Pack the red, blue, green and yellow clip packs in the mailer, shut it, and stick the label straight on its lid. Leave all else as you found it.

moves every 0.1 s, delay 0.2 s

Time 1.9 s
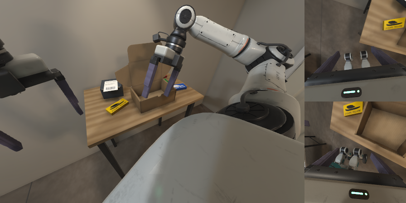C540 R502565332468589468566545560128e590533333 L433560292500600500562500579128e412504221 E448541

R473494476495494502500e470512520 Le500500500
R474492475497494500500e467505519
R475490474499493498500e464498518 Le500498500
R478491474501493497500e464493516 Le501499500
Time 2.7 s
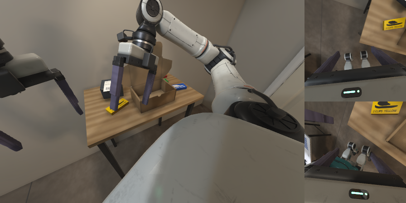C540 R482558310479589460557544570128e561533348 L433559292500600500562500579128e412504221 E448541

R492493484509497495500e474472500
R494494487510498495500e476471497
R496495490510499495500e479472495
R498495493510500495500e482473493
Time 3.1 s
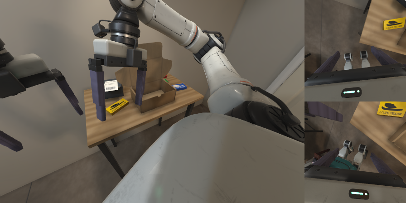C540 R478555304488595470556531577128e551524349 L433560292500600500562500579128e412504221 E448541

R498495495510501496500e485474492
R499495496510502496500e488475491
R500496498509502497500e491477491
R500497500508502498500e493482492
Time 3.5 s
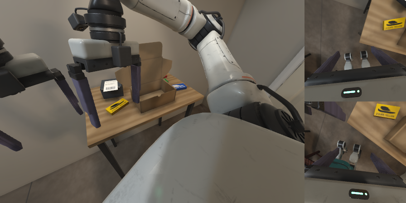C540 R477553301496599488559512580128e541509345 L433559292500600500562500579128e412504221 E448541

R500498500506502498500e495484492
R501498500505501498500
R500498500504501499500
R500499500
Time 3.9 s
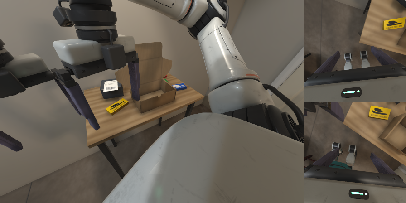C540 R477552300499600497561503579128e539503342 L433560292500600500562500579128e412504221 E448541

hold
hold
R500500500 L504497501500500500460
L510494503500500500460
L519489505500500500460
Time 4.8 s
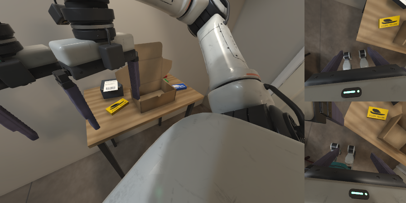C540 R477551301500600500562500579128e538501341 L442554295500600500562500579079e419500226 E448541

L512493504
L505497502
L502499500
hold
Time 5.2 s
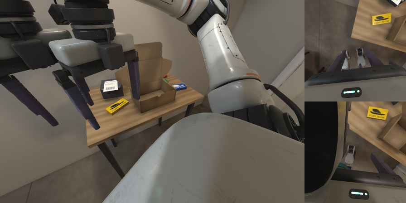C540 R477551301500600500562500579128e538501341 L450549297500600500562500579076e423499229 E448541

hold
hold
B500500495
B500500486
B500500477
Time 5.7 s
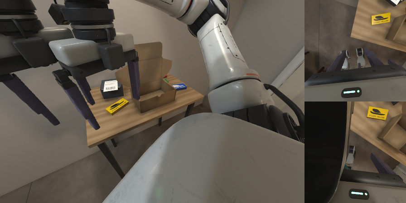C540 R477551301500600500562500579128e539501341 L450549297500600500562500579076e423499229 E448541

B500500468
B500500459
R501500501 L501500501 B500500450
B500500443
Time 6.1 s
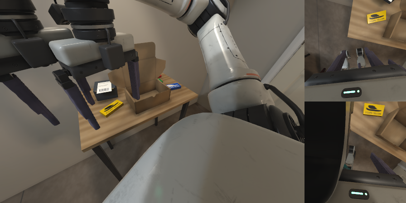C540 R477551301500600500562500579128e541501341 L450549297500600500562500579076e424499230 E448541

B500500437
B500500432
B500500428
B500500425
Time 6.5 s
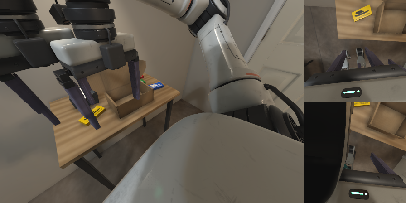C540 R477551301500600500562500579128e542501340 L450549297500600500562500579076e424499231 E448541

B500500422
B500500421
R501500500 B500500422
B500500423
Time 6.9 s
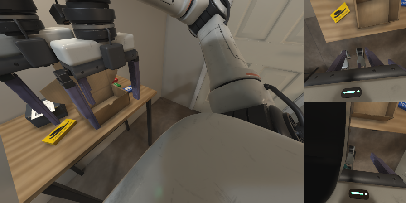C540 R477551301500600500562500579128e542501340 L450549297500600500562500579076e424499232 E448541

B500500425
B500500429
B500500435
B500500441
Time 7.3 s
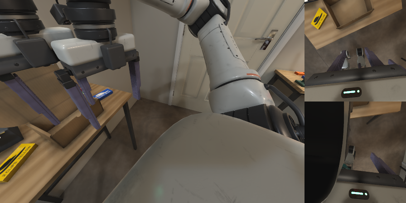C540 R478551301500600500562500579128e542501340 L450549297500600500562500579076e424499231 E448541

B500500447
R499500500 B500500454
B500500463
B500500472
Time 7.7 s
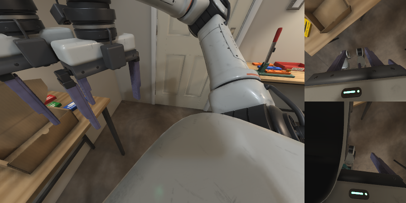C540 R478551301500600500562500579128e539501341 L450549297500600500562500579076e424499229 E448541

B500500481
R499500499 L499500499 B500500491
B504500494
B513500488
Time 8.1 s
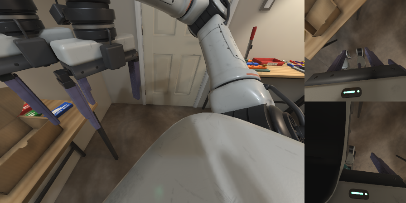C540 R477551301500600500562500579128e539501341 L450549297500600500562500579076e424499229 E448541

B525499477
B538499465
L500501502 B548498455
R500500501 B555498448
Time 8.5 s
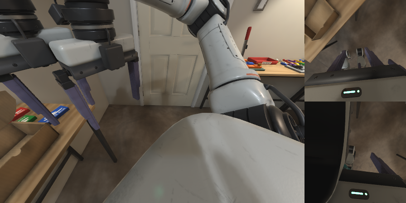C540 R477551301500600500562500579128e538501341 L450549297500600500562500579076e423499229 E448541

B560497444
B562497442
B561497443
B557497446
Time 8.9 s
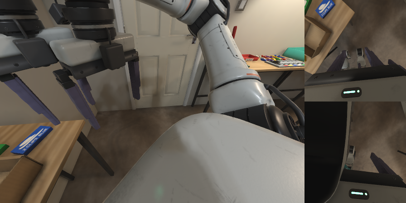C540 R477551301500600500562500579128e538501341 L450549297500600500562500579076e423499229 E448541

B551497452
B542498460
B532499469
B520499481
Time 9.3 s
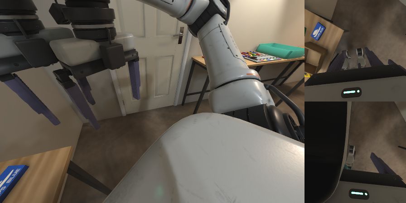C540 R477551301500600500562500579128e539501341 L450549297500600500562500579076e424499229 E448541

R500500499
L500499498 B500500504
L500499498 B499501514
B500500523
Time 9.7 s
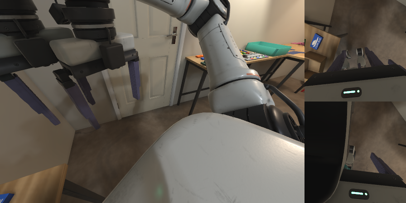C540 R477552301500600500562500579128e538501341 L450549297500600500562500579076e424499228 E448541

L499501500 B501500532
R500500500 B501500541
B500500549
B500500556
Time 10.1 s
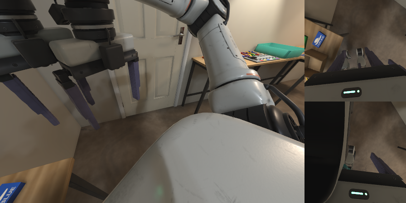C540 R477552301500600500562500579128e538501341 L450549297500600500562500579076e423499228 E448541

L500500500 B500500562
R499500500 B500500567
B500500572
L500500499 B500500576
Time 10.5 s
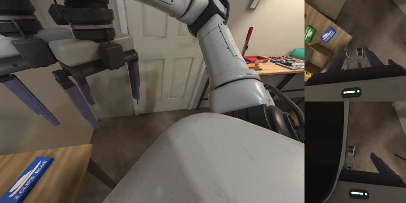C540 R477552301500600500562500579128e535501342 L450549297500600500562500579076e423499226 E448541

B500500578
R500500499 B500500579
B500500579
B500500578
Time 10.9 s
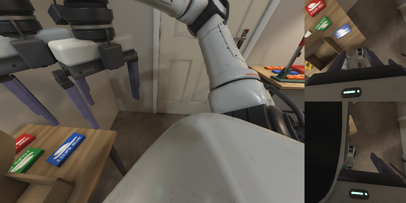C540 R477552301500600500562500579128e538501341 L450549296500600500562500579076e423499228 E448541

B500500575
B500500572
B500500567
B500500562
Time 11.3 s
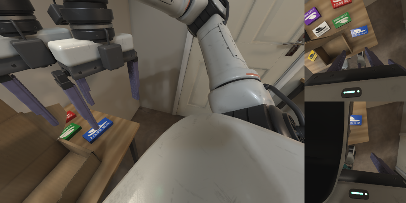C540 R477552300500600500562500579128e535501342 L450549296500600500562500579076e423499226 E448541

B500500555
B500500548
B500500540
B500500532
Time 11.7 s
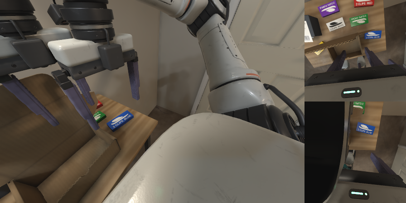C540 R477552300500600500562500579128e536501341 L450549297501600500562500579076e423499227 E448541

R501500501 L501500501 B500500523
B500500513
hold
hold
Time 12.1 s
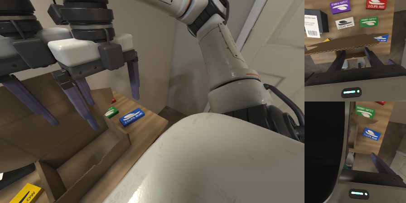C540 R477552301500600500562500579128e538501341 L450549297500600500562500579076e423499228 E448541

B500500500
E512501
E537505
E571509
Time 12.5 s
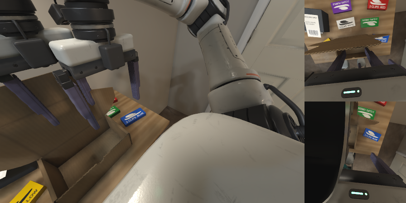C540 R477552301500600500562500579128e538501341 L450549297500600500562500579076e423499229 E448541

E601513
E621516
E624516
E610514
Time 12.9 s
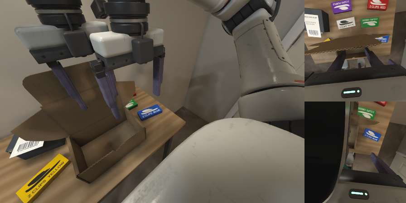C543 R501551305500600500583500555128e572500324 L474548309500600500583500555076e427498253 E466543

E580510
E545506
hold
hold
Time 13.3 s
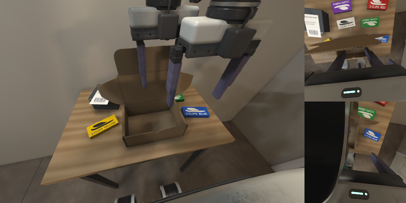C546 R534549297500600500599500513128e606499284 L512547314500600500599500514076e445497283 E492546

hold
hold
hold
hold
R502502502500497500460 L494502498500503499500
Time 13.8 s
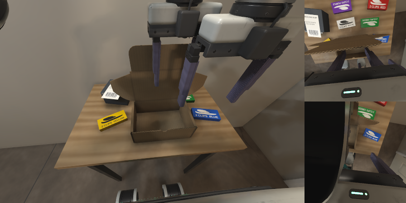C546 R537549296500600500600500509128e608499280 L515547313500600500600500510076e447497286 E494547

R505505504500492501460 L486504496501507499500
R510510509501485502460 L476506494502514498500
R516514514501480503500 L467508492502520497500
R520519517501476504500 L459511490502523497500
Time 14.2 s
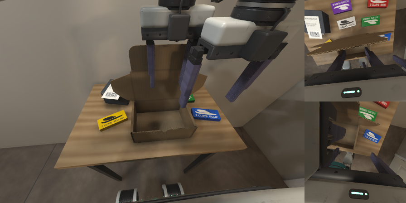C546 R538551297499600500598501518128e609501280 L511548312501600501600498502076e443497286 E494547

R521521519502473504469 L455513489503526497500e444514494
R520520518503472503500 L453515489504527498500
R518519516504471503500 L452518491504526498500
R516519516504471504500e515517488 L453522495503525498500
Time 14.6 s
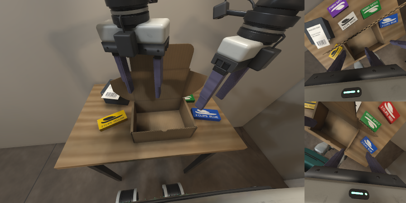C546 R548560306491600501581506558085e619514276 L490554307508600505591494460076e413504284 E494547

R516520516504472504500 L456526499504524498500
R517520515505472503500 L460529505505523499500
R516521514505473503500 L463532509505523499500
R515522513505475503500 L470532511504521499500
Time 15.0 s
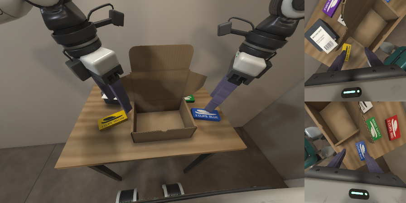C546 R555569313485599502548506587076e626523271 L470566307515599508570496429076e392518277 E494547

R512521512505477503500 L476529511504518500500
R508518508504484502500 L485522508503512500500
R505513504503491501500 L492515504502507500500
R502507501502495500500 L497508502
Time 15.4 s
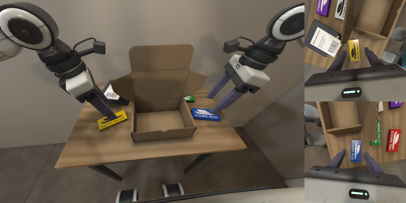C546 R561578318480598502517501598076e629528267 L459578311519598509549499413076e382528270 E494547

hold
hold
hold
hold
R500506500
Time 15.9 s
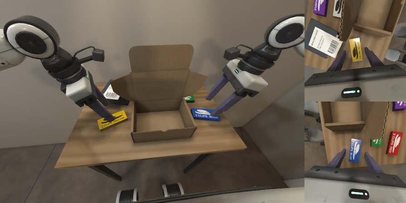C546 R561580318480598503513500599076e629529266 L459580312519598510547500412076e382529269 E494547

R499513500
R499523500 L500500500
R500529500
R500525500
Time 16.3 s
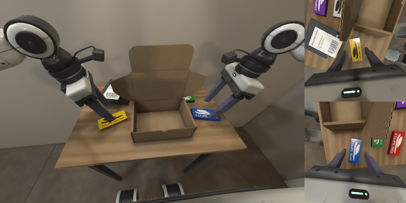C546 R561584318480598503513499599076e629530266 L459580312519598510547500412076e382529269 E494547

R500516500500500500471
R500507500
hold
R500500500
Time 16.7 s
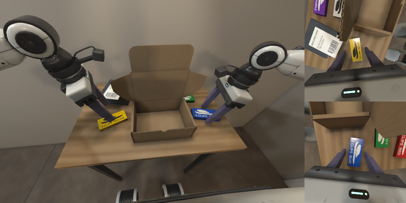C546 R561594318480598503513500599076e630533265 L459580312519598510547500412076e382529269 E494547

hold
hold
hold
R500494500500500500496
R500487500500502500500e499492500
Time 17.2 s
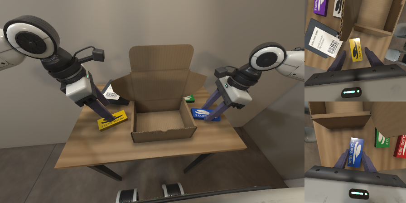C546 R561594318480598503513500599051e630533265 L459580312519598510547500412076e382529269 E494547

R498477498499510499500 Le500495499
R495468494499519498500
R491464489499524498500
R488462485499526498500
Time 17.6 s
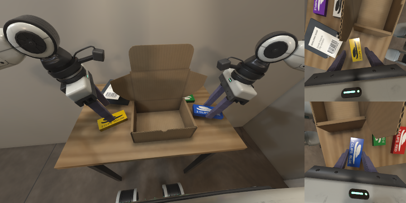C546 R560584317482598505528500596051e629529266 L458580312519598510547500412076e382528269 E494547

R484462479498525498500
R479465475499522499500
R472472474499520500500
R466480477499520500500
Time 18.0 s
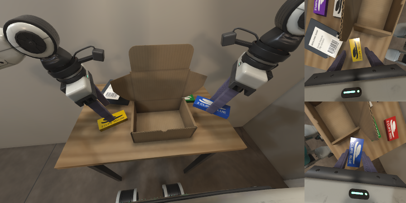C546 R553568308487599511561499579051e626522269 L458580312519598510547500412076e382528269 E494547

R462489487500522500500e473473524
R462497497500524501500e469474524
R462504504501526501500e465477525
R462508510502528501500
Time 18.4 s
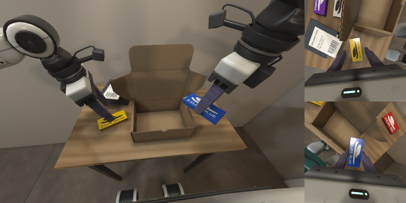C546 R539562302492599514581499558051e618513277 L459580312519598510547500412076e382528269 E494547

R465511512502527502500
R470512512502524502500
R480512509502516502500
R489510506502509502500
